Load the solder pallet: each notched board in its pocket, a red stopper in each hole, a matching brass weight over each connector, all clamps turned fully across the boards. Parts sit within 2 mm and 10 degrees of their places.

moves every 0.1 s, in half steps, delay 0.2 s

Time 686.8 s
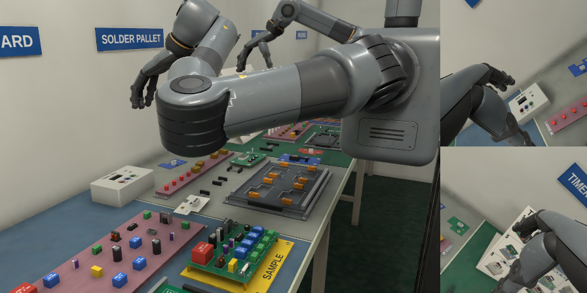C517 R531528574500600500411500546096t517487622i529606624m506607625r482607621e634513562 L466538465500600501589500454096t517513622i529394623m506393625r482393621e490524368

hold
Rm500498500
Rm500481499r501490501
Rm500456486r504458495
Ri500499500m500445464r505437468
Rm500460458r503450449
Rm500483470r501479455
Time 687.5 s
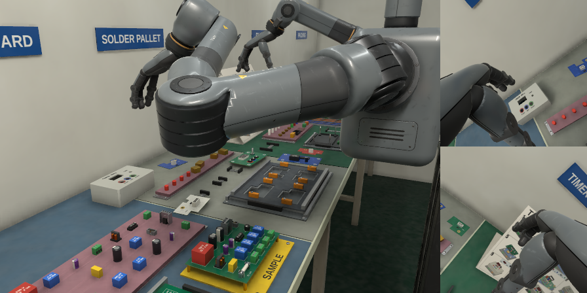C517 R531528574500600500411500546085t517487622i529606624m506572617r485576620e634513562 L466538465500600501589500454096t517513622i529394623m506393625r482393621e490524368

hold
Rm500499494r500500492
Rm500500495
Rm500500497r500500499 B497500504
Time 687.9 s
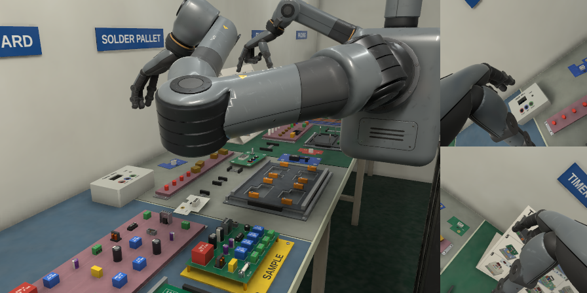C517 R531528574500600500411500546071t517487622i529605624m506544579r487540568e634513562 L466538465500600501589500454096t517513622i529394623m506393625r482393621e490524368

B488500516
B475499533
R505496493 L507496493 B464498549
L508494488 B455498559
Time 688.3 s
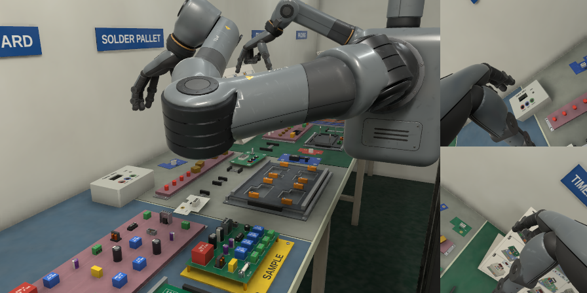C517 R529529571501600500410501544071t517487622i529605624m506544575r487540567e634513561 L467539460500600500590500457096t517513622i529394623m506393625r482393621e493524365

R503494493 B450497564
B447497569
B447496569
B450497563
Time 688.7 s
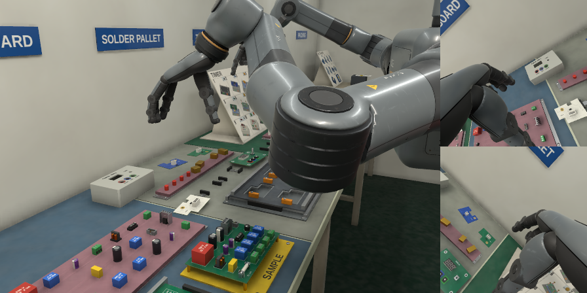C517 R524528546500600500403500526071t517487622i529605624m506544575r487540567e629513558 L485538426500600501597500474096t517513622i529394623m506393625r482393621e524524340

L500500500 B456497555
B465498543
B476499530
R495504505 L493502505 B488499513
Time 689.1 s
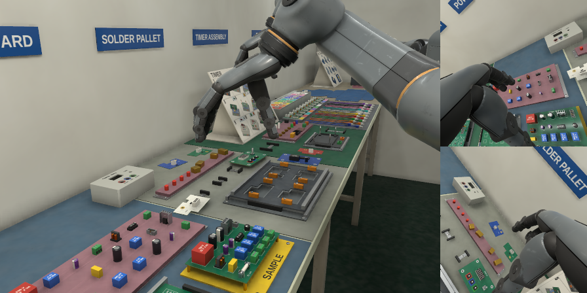C517 R525528524500600500400500509071t517487622i529605624m506544575r487540567e625513553 L506538399499600501600501491096t517513622i529394623m506393625r482393621e565524319

R495504507 L493504507
hold
R498502500
L502498498
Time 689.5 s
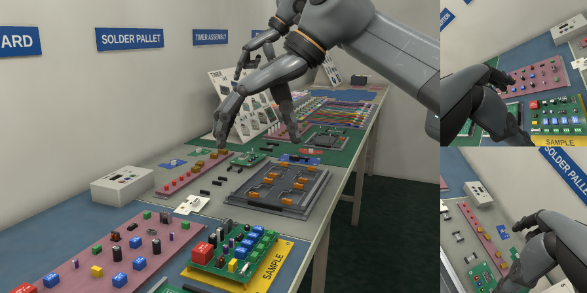C517 R526528518500600500400500504071t517487622i529605624m506544575r487540567e624513551 L514538392499600500600501497096t517513622i529394623m506393625r482393621e578524314

hold
hold
hold
hold
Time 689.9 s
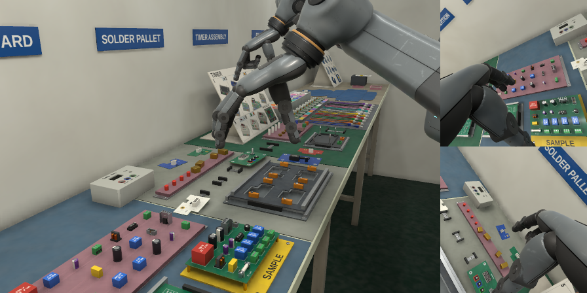C517 R526528518500600500400500504071t517487622i529605624m506544575r487540567e624513551 L514538391499600500600501497096t517513622i529394623m506393625r482393621e577524314

hold
B500500500
hold
R499500494496502501500
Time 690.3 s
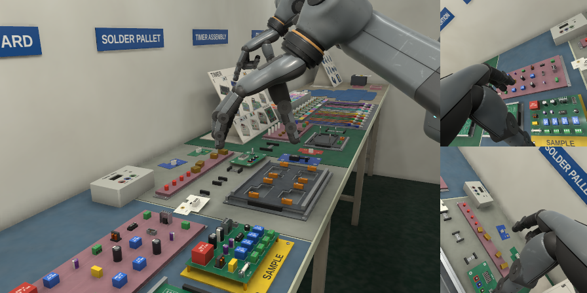C517 R525528517500600500400500503071t517487622i529605624m506544575r487540567e624513551 L514538391500600500600500497096t517513622i529394623m506393625r482393621e577524314

R497500484488504502500
R495498474480504502500e500504500
R495496466474506501500e502494500
R494494458466510503500e502500500
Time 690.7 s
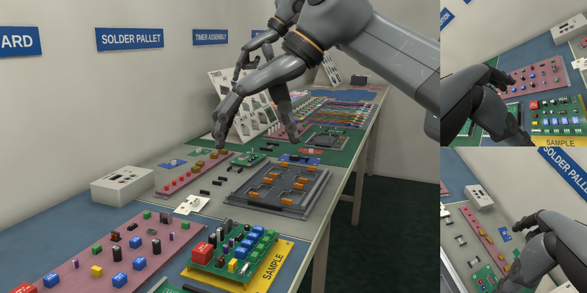C517 R525528515499600494400499505071t517487622i529605624m506544575r487540567e624514551 L514538391500600500600500497096t517513622i529394623m506393625r482393621e577524314

R492490451458514502500e502504500
R491486445449516500500e500510500
R490480441440518498500e502510500 Le500498500
R488470441434522495500e504508501
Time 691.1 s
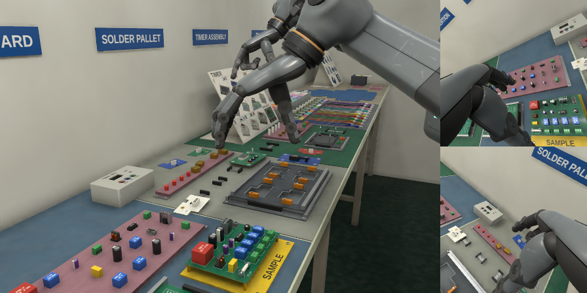C517 R523526506497596471401500512071t517487622i529605624m506544575r487540567e624514551 L514538391500600500600500497096t517513622i529394623m506393625r482393621e577524314

R487462443427526490500e504508501
R485452446417528484500e502510502
R483444456410530479500e502512502
R476438472405534474500e502512502
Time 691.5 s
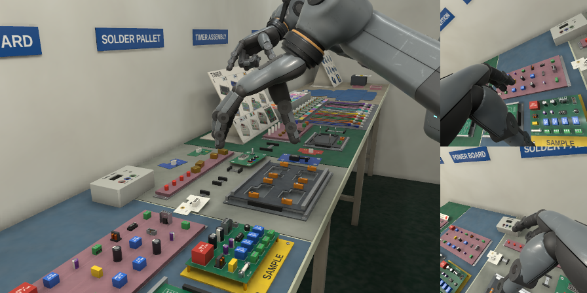C517 R520518490490565425405517527071t517487622i529605624m506544575r487540567e625515551 L514538391500600500600500497096t517513622i529394623m506393625r482393621e577524314

R471436487400536467500e502516500
R465436507392536460500e502518500
R459444529387538455500e508512500
R454462544386538449500e508512500
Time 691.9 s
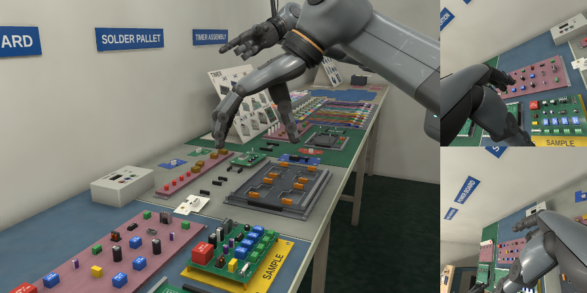C517 R513501484473501404421557522071t517487622i529605624m506544575r487540567e625518551 L513538391500600500600500497096t517513622i529394623m506393625r482393621e577524314

R456478545390536450500
R466498533399532455500
R479516518404530460500
R489524508407530463500
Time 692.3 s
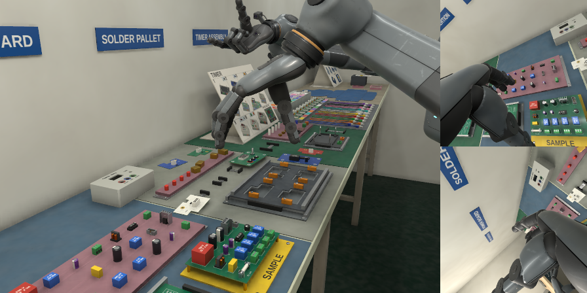C517 R503492494440447441449583478071t517487622i529605624m506544575r487540567e626520551 L513538391500600500600500497096t517513622i529394623m506393625r482393621e577524314

R497530507407528465500
R504536509406524468500e506520499
R511540512404524470500e504518497
R517538515399524475500e505522497
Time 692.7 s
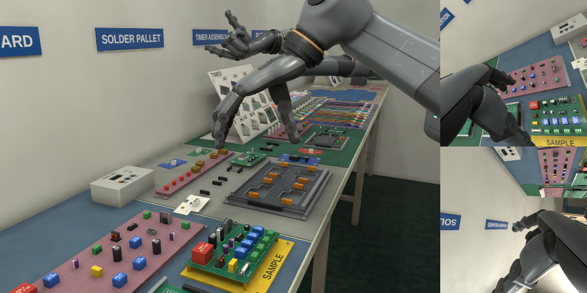C517 R500498498417445498460562433071t517487622i529605624m506544575r487540567e628524551 L514538391500600500600500497096t517513622i529394623m506393625r482393621e577524314

R522536518394526478500e501524496
R523532526393530483500e499532494
R521536543393534483500e498546490
R514550558392538479500e493556485
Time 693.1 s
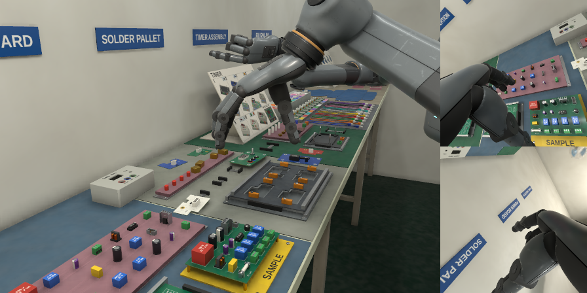C517 R504507504414479547451506413071t517487622i529605624m506544575r487540567e629529550 L514538391500600500600500497096t517513622i529394623m506393625r482393621e577524314

R512570561397540474500e488556482
R515586546404540468500
R521594522411536465500
R527592501421530463500
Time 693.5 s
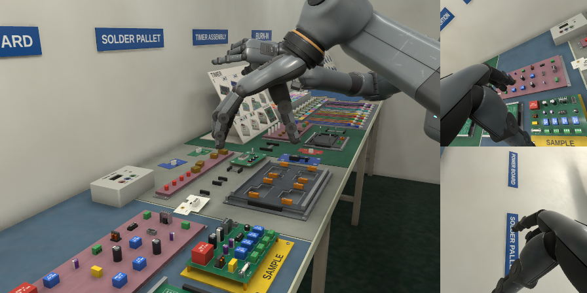C517 R508520515430532564429460442071t517487622i529605624m506544575r487540567e628540547 L514538391500600500600500497096t517513622i529394623m506393625r482393621e577524314

R532584486431526463500
R536578475442522463500
R536568466450518463500e483538475
R537554462458514465500e483534475
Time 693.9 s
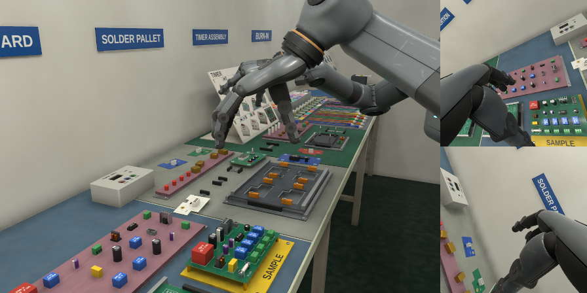C517 R514542515459582541409461488071t517487622i529605624m506544575r487540567e625551542 L514538391500600500600500497096t517513622i529394623m506393625r482393621e577524314

R535544462466512470500
R530534468473508475500
R525526473479506478500
R520518480484504483500
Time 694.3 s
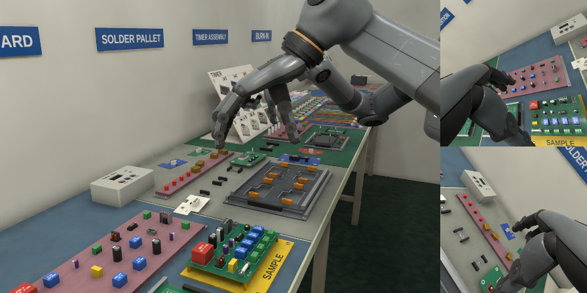C517 R524557505488599511401487510071t517487622i529605624m506544575r487540567e622558537 L514538391500600500600500497096t517513622i529394623m506393625r482393621e577524314

R515512485489502488500
R509506492
hold
hold
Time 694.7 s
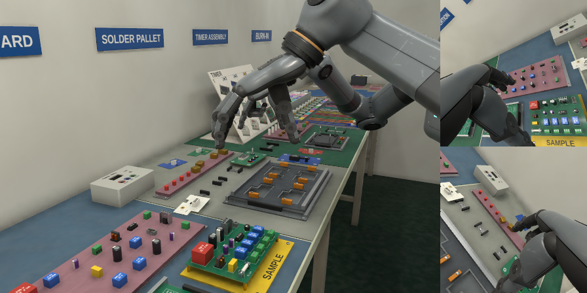C517 R529560500500600500401500514071t517487622i529605624m506544575r487540567e620560535 L514538391500600500600500497096t517513622i529394623m506393625r482393621e577524314

R496498503i500499501
R483498520500504500500t500506502i499489502
R467500539500510500500t500511502i498484502
R445502564500518500500t500512501i499487500
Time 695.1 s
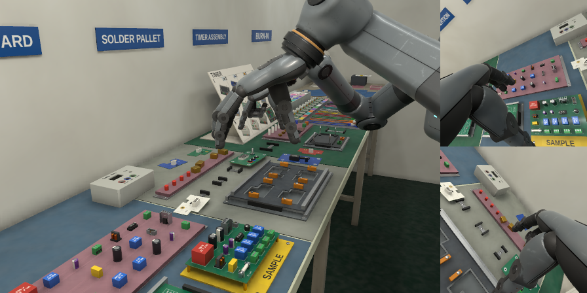C517 R528560501500600500401500514070t517487622i529604624m506544575r487540567e620561535 L514538391500600500600500497096t517513622i529394623m506393625r482393621e577524314

R430502581500524500500t500512500i499491499
R426502588500528500500t500510500i499490500
R427504586500532500500t500511500i499488500
R429508585500536500500t500512500i499488500
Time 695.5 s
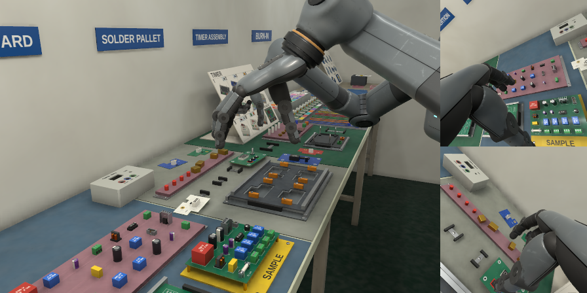C517 R518561514500600500403500526049t517501624i527588625m506544575r487540567e614558535 L514538391499600500600501497096t517513622i529394623m506393625r482393621e577524314

R429512583500538502500t500510500i499488500
R429520583500536502500t500509500i500495500
R428528581502536502500t500507500i500495500
R430538579502536502500t500508500
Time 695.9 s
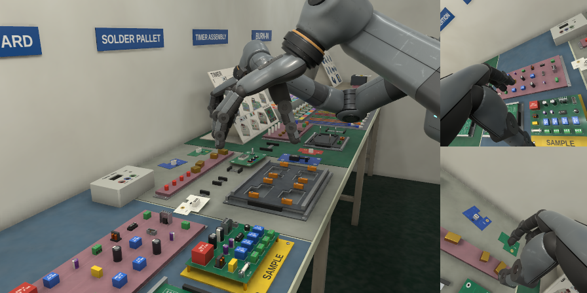C517 R500563535501600499415501553026t517515624i526571625m506544575r487540567e603554534 L514538391499600500600501497096t517513622i529394623m506393625r482393621e578524314

R436550576502534502500t500506499i499489498m500500499r500500499
R444570566502530502500t500501500i500499500r500500499
R455586552500526502500t499501500r500500501
R473582528500518502500r500500501
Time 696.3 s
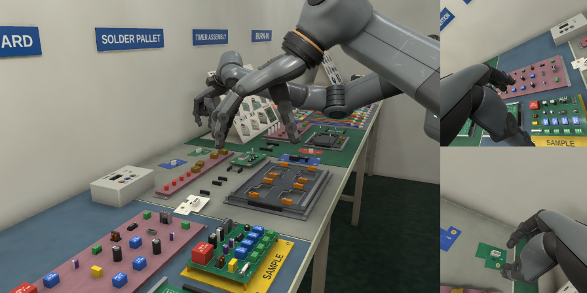C517 R486572552501600499432501573013t517524623i525564624m506544575r487540566e591550530 L514538391499600500600501497096t517513622i529394623m506393625r482393621e578524314

R490564510502510502500t500501500i500502500m500500501
R498534502
hold
R502500500
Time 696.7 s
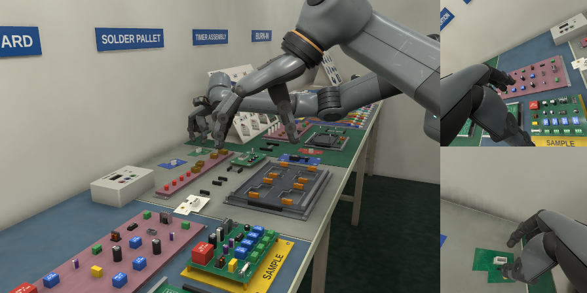C517 R481588558501600499440501580015t517524624i525568625m506544575r487540567e584550524 L513538391500600500600500497096t517513622i529394623m506393625r482393621e578524314

hold
R500502500t500504500i500498500
R502516500t500506500i500495500
R504530499
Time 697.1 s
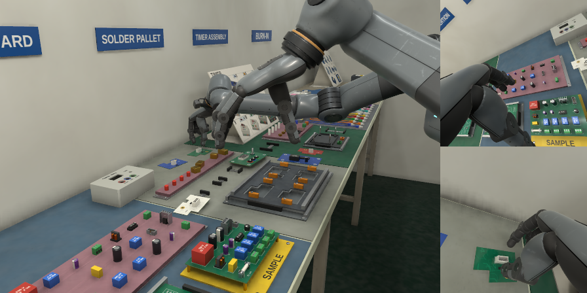C517 R481588558500600500440500580015t517524624i525568625m506544575r487540567e585551523 L514538391500600500600500497096t517513622i529394623m506393625r482393621e577524314

R502530502t500505500i500495500
R500522500t500504500i500495500
R500510498t500504500i500495500
Rt500505500i500495500
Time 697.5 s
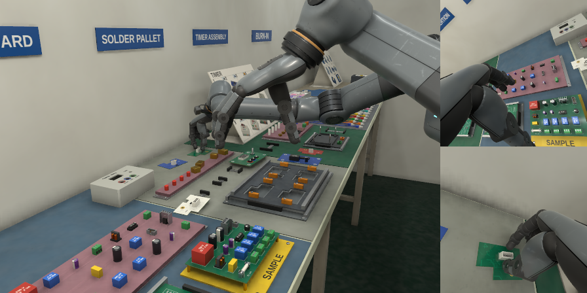C517 R482594558501600500441500580006t517531624i525562625m506544575r487540567e585552523 L514538391500600500600500497096t517513622i529394623m506393625r482393621e577524314

Rt500505500i500495500
Rt500501500i500497500
Rt501504498i500495498m500500499r500500499
Rt501508497i499492496m500500497r500500497
